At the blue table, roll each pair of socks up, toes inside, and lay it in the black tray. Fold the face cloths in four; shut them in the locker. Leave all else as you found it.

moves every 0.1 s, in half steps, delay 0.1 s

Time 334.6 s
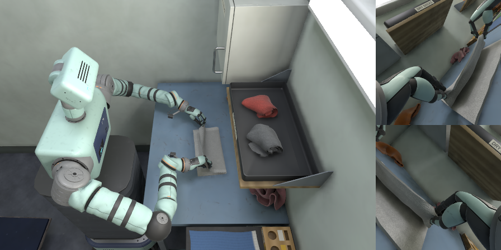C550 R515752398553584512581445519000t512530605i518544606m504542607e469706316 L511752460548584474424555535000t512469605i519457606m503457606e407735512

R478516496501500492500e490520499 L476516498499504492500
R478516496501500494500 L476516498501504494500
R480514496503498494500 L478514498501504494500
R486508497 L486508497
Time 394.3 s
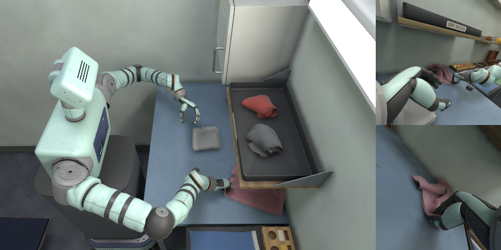C550 R535763374528596504595472513000t513530604i517541605m503540606e472687312 L495716435488557419401500514037t513486604i518436605m503436605e425715521

R482456498503500490500t503527487
R482456500501500490500
R480458500501498492500m502489494
R480460500501494494500
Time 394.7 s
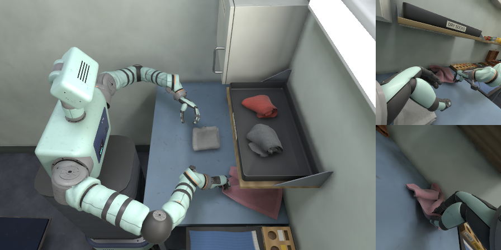C550 R532754374534594505593466513000t513530604i518541605m503540606e471684308 L495716435488557419401500514037t513486604i518436605m503436605e425715521

R480460500501494494500
R478460500501494494500e493478485
R478462500501494494500e493476487
R480464500501494494500
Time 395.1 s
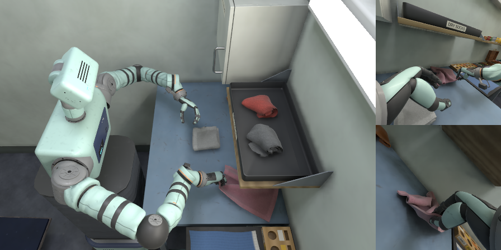C550 R528746374538592507591461517000t513530604i518541605m503539606e469679304 L495716435488557419401500514037t513486604i518436605m503436605e425715521

R488476501
hold
hold
hold
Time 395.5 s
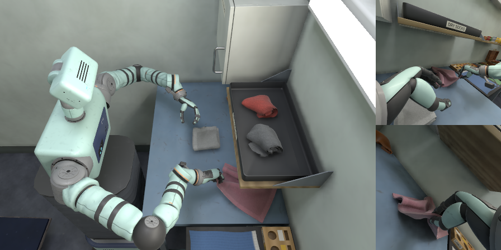C550 R526741374540591508589459519000t513530604i518541605m503539606e468677302 L495716435488557419401500514037t513486604i518436605m503436605e425715521

hold
R484472500502498500500
R472446503502496500500
R467438505500496500500e491458489
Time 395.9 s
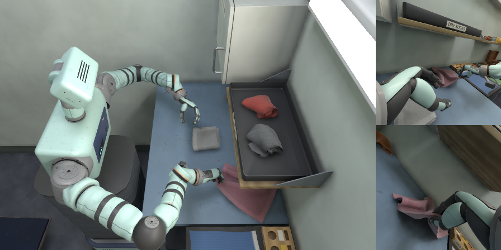C550 R525739375540591509589459519000t513530604i518541605m503539606e467676301 L495716435488557419401500514037t513486604i518436605m503436605e425715521

R467438505500496500500e491456491
R470438503500494500500e487458491
R470438503
R470440503500496500500
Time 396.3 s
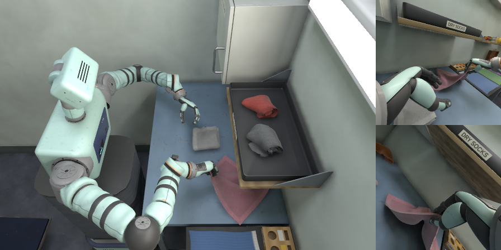C550 R518726376540591511588459522000t513530604i518541605m503539606e464666298 L495716435488557419401500514037t513486604i518436605m503436605e425715521

R470440503500494500500
R470438503
R470440503500496500500
R476440504500496500500e480456496
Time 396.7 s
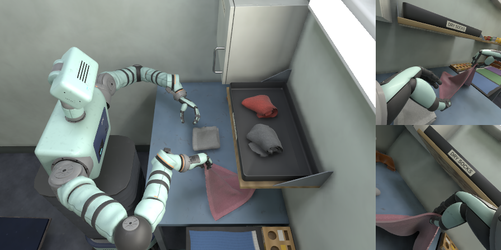C550 R511713377540591512588459525000t513530604i518541605m503539606e461658296 L495716435488557419401500514037t513486604i518436605m503436605e425715521

R482440502500496500500
R484438502500494500500
R484438502500494500500
R484440500
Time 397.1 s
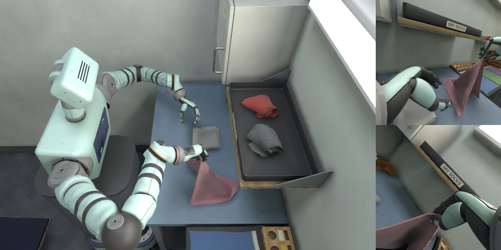C550 R507700377539591513586458528000t513530604i518541605m503539606e455649294 L495716435488557419401500514037t513486604i518436605m503436605e425715521

R486438501500496500500
R486438503500494500500
R484438502500496500500
R484440502500496500500
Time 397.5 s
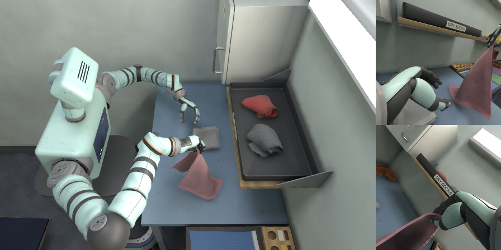C550 R504687378539591515585459532000t513530604i518541605m503539606e450643292 L495716435488557419401500514037t513486604i518436605m503436605e425715521

R486442503500496500500e476470498
R490454501500496500500
R492466499
R496472498500498500500
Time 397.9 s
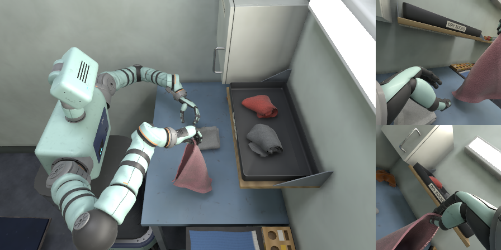C550 R502675379538591516584459534000t513530604i518541605m503539606e445637292 L495716435488557419401500514037t513486604i518436605m503436605e425715521

R498472500
R496474500
R494474499500498500500
R494472499
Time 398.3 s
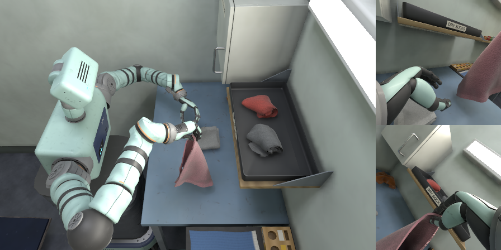C550 R501670379538591516584459535000t513530604i518541605m503539606e443635292 L495716435488557419401500514037t513486604i518436605m503436605e425715521

R496472500
R496474500500498500500
R496474500
R496472500
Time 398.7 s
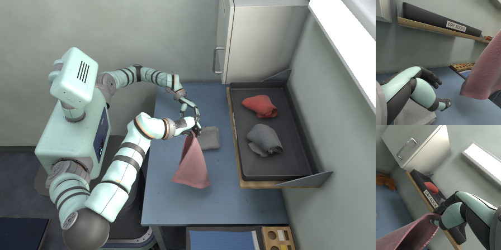C550 R501664379537591517584459536000t513530604i518541605m503539606e442634292 L495716435488557419401500514037t513486604i518436605m503436605e425715521

R496474500500498500500
R496484500
hold
hold
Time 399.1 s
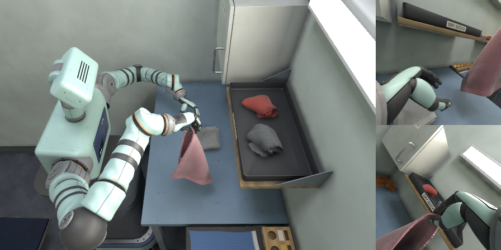C550 R500660379537591517584459537000t513530604i518541605m503539606e441632292 L495716435488557419401500514037t513486604i518436605m503436605e425715521

hold
hold
hold
R496498498
